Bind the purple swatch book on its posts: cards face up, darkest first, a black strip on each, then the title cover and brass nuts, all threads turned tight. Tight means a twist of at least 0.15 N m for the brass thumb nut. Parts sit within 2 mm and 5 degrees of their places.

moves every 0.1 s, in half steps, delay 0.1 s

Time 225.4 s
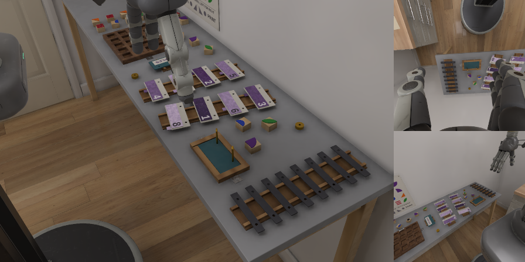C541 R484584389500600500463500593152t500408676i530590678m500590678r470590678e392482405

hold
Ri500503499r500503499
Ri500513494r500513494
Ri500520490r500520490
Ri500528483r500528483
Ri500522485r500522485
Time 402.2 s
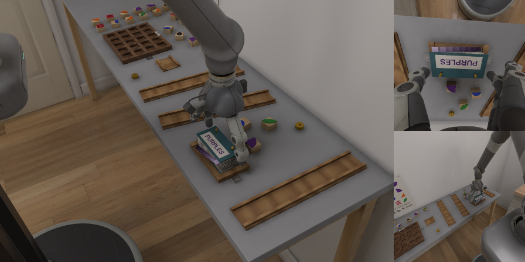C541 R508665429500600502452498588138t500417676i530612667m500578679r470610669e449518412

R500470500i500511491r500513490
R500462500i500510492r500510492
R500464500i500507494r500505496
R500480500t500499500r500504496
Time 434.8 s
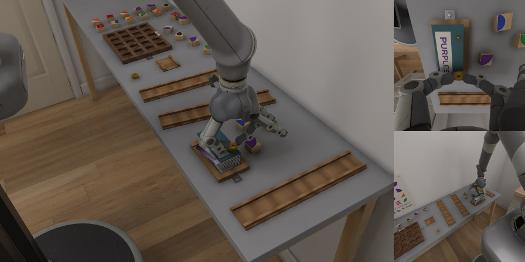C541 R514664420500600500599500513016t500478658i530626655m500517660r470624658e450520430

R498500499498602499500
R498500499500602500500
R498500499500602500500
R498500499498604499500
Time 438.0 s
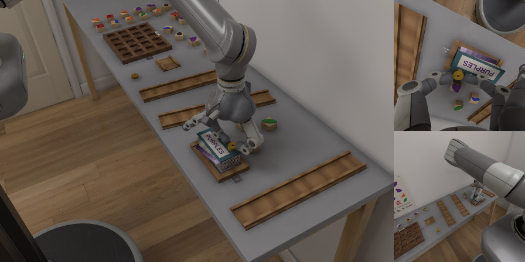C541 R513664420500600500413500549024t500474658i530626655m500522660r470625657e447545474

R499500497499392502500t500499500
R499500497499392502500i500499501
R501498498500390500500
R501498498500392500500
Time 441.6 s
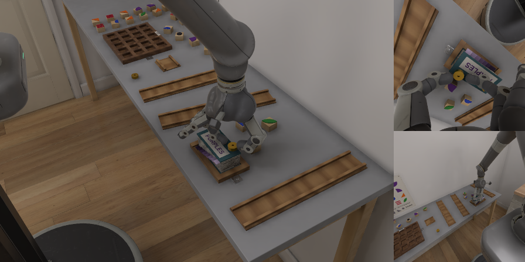C541 R513664420500600500411501545022t500476658i530625657m500522661r470625657e449521402

R500500500500498500500t500498500m500494500
R498500499500506500500m500494500
Rt500499499m500499499
Rt500506497i500496503m500492495r500497503
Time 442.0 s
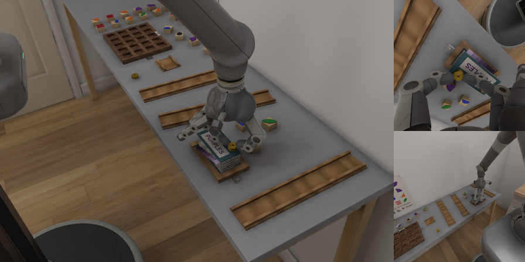C541 R513664420501600500410501544017t500476658i530625657m500516661r470625657e449521402

Rt500511495i500493506m500484490r500493506
Rt500514493i500493506m500478486
Ri500505496r500504496
hold
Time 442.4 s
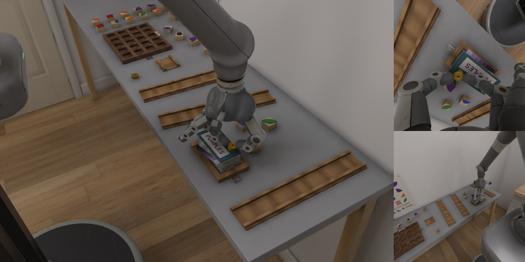C541 R513664420501600500410501544016t500477658i530619662m500517661r470619662e449521402

hold
hold
hold
Ri500501499
hold
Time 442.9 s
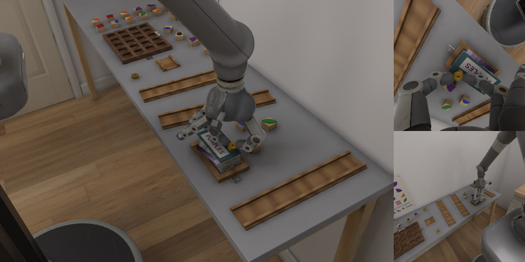C541 R513664420501600500410501544016t500477658i530627655m500517661r470626655e449521402

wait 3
R501500503501544503500
R501500503502588501500
R501500503500604500500
R501500503500604500500
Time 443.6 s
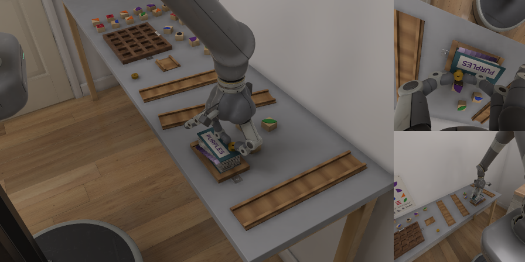C541 R513664420500600500445500584016t500477658i530627655m500517661r470626655e449520408

R501500503500602500500
R502500501500602500500
R502500501500604500500
R500500500500604500500
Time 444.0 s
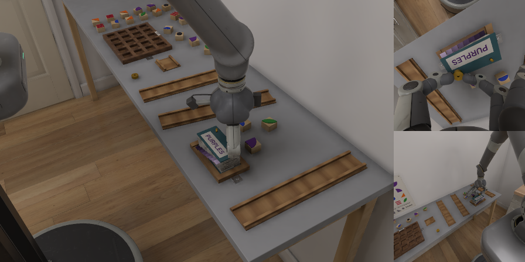C541 R514664421500600500522500598016t500477658i530627655m500517661r470626655e450519416

R501500498500602500500
R501500498500602500500
R501500498500602500500
R501500498500602500500
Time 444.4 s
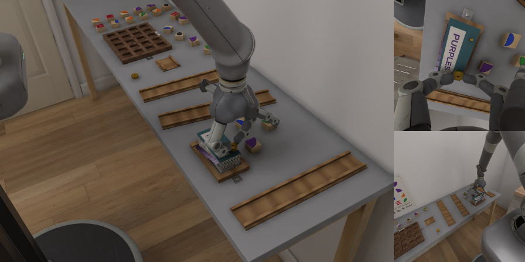C541 R514664420500600500585500553016t500477658i530627655m500517661r470626655e450519425

R501500498500602500500
R501500498500602500500
R499500497498602499500
R499500497498602499500e496508551
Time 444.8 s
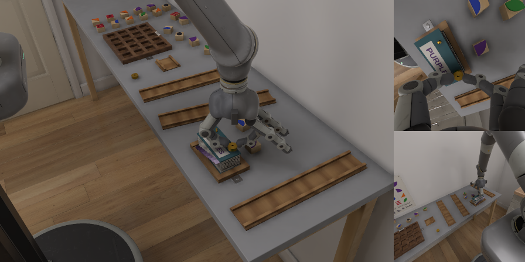C541 R514664420500600500595500467016t500477658i530627655m500517661r470626655e450521434

R498500499500602500500
R498500499500602500500
R497500498498602499500
R496500500498602499500
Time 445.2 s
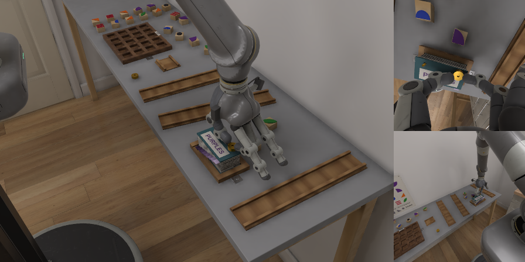C541 R514664420500600500552500414016t500477658i530627655m500517661r470626655e450523444

R497500501498604499500
R497500501500602500500
R496500500500602500500
R496500500500602500500
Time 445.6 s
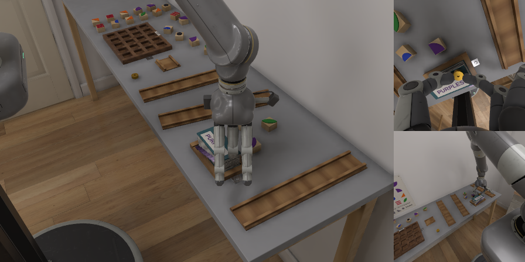C541 R514664419500600500475500403016t500477658i530627655m500517661r470626655e449528454

R497500501498602499500
R496500502497604501500
R496500502500604500500
R498502503500602500500
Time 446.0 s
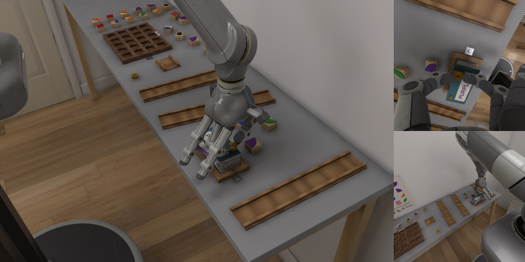C541 R513664420500600500413500450016t500477658i530627655m500517661r470626655e448534464

R499502502500602500500
R498500503500602500500
R498500503499602502500
R501500503499604502500
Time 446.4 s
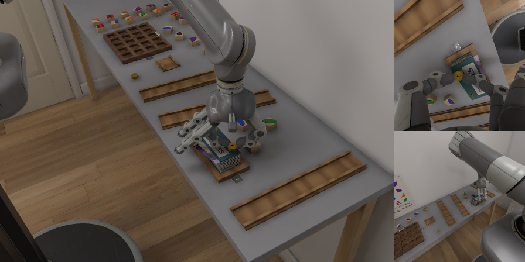C541 R513664420500600500404500526016t500477658i530627655m500517661r470626655e447543473

R501500503500604500500
R501500503500596500500e494548531
R499500502500558500500
R500500500500518500500
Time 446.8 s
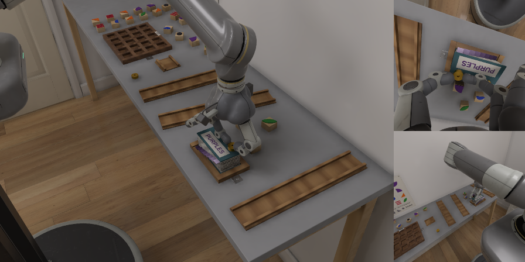C541 R513664421500600500440500580016t500477658i530627655m500517661r470626655e446552479

R500500500
hold
R500500500500500500500t500510495m500483490
R500500500500504500500t500503498m500494497
R500500500500506500500t500499500m500501500
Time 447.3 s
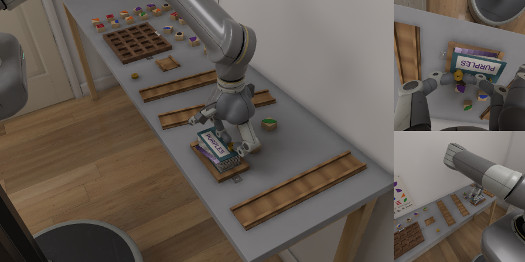C541 R513664421500600500441500580016t500477658i530627655m500517661r470626655e446552479

R500500500500502500500t500498500m500502500
R500500500500488500500t500496500m500504500
R498500499500448500500t500494500i500499500m500508500
R499500497500410500500t500496500i500499501r500499501
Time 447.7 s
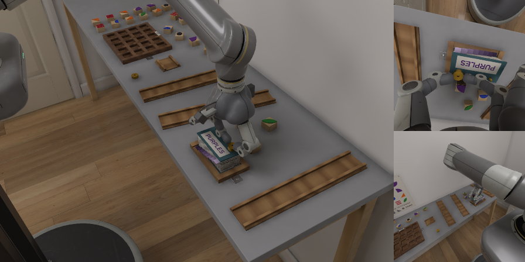C541 R513664421500600500429500570023t500474658i530626656m500520661r470626655e446550478

R500498496500394500500t500499500
R499498497500392500500m500502499
R500500500499392502500i500501499r500499501
R500500500499392502500
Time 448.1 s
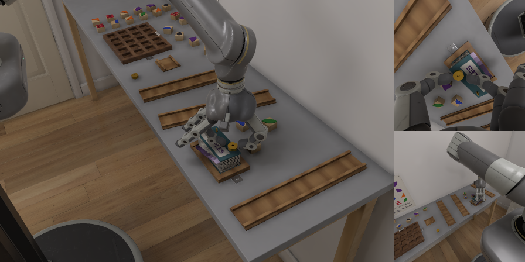C541 R513664420500600500400500506029t500472657i530625657m500525660r470625656e448540470

R501498498500390500500
R500498496500388500500
R499500497500386500500
R503500499502386501500
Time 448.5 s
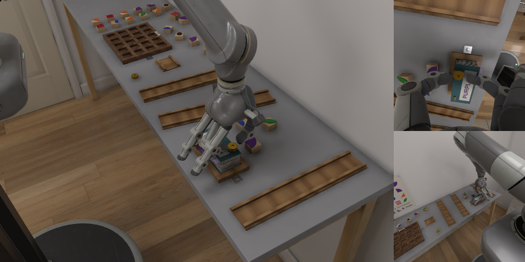C541 R513664420500600499430500428029t500473658i530625657m500525660r470625657e449532460

R503498499502388501500
R501498498500388500500
R500500500500386500500
R501500503500386500500
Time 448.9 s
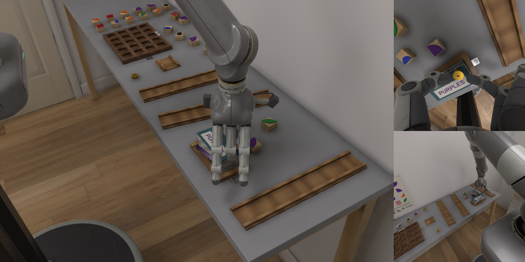C541 R514664420500600500510500401029t500473658i530625657m500525660r470625657e450525449

R502500501500386500500
R500500500500388500500
R500498500502388501500
R500500500502386501500
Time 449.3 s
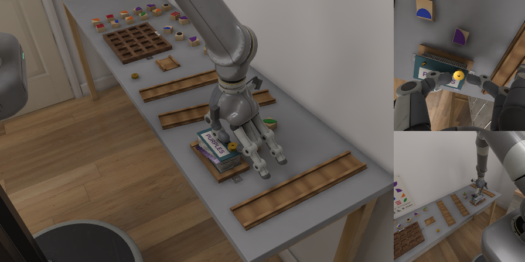C541 R514664420500600500583499444029t500473658i530625657m500525660r470625657e450521437

R502500501500386500500
R501500503500388500500
R498500503500388500500
R498500499500388500500
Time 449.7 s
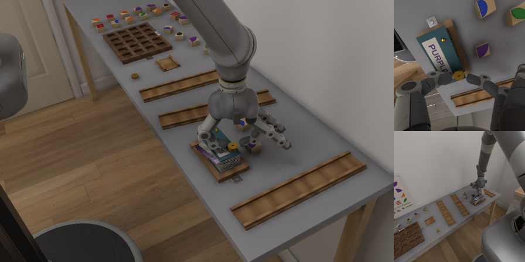C541 R514664420500600500596500529029t500473658i530625657m500525660r470625657e450519427

R498500499500386500500
R499500502500388500500
R499498502500422500500
R500500500499470502500
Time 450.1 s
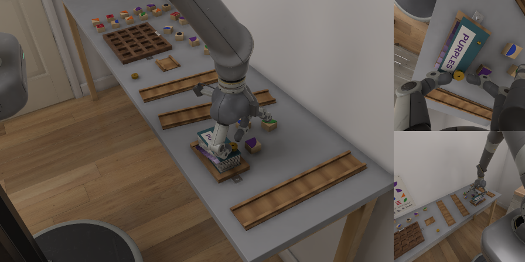C541 R514664421501600500543500591029t500473658i530625657m500525660r470625657e450519418

R500500500
hold
Rt500502500m500499500
Rt500505500m500495500
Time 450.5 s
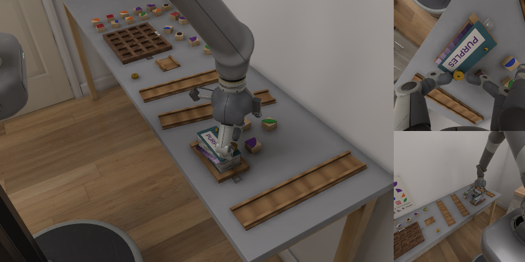C541 R514664420500600500537500593028t500473658i530625657m500525660r470625657e450519418

hold
Rt500504500m500495500
Rt500503500m500495500
Rt500503500m500495500
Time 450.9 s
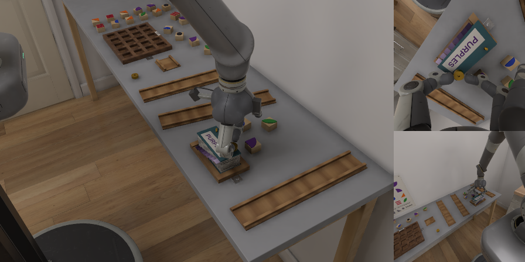C541 R514664421500600500537500593019t500477658i530625657m500520660r470625657e450519418

Rt500498500m500495500
Rt500500499i500499500m500498499
Rt500506496i500497503m500490494r500495504
Rt500511494i500493506m500483490r500493506
Rt500514493i500493506m500479487r500493506
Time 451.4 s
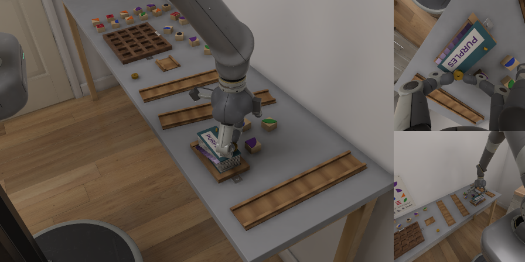C541 R514664421500600500537500593017t500477658i530624658m500517660r470622659e450519418

R500500500500518500500i500491507r500492506
R500500500500546500500t500515492i500492506m500477486r500492506e499500522
R501500498501562498500i500495503r500492506
R500500500501566498500i500498501r500492505
